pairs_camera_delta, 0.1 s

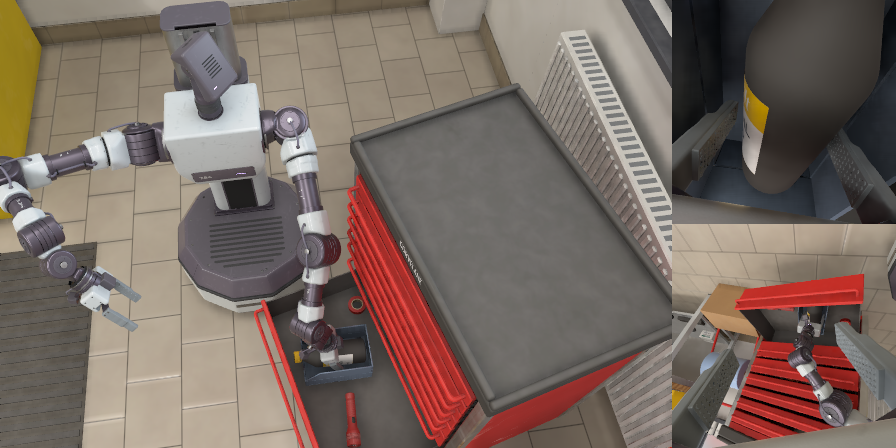R -526 227 1564, 62 58 54, -19 -56 81, 102. L 5 422 1969, 26 42 87, -12 -88 46, 91. Camera 2186, -1 -51 -86

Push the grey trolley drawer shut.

R: position x=+0 y=-1 z=+0 | L: position x=-16 y=-17 z=-32 rotation rx=+0.0 ry=+0.0 rz=+0.1
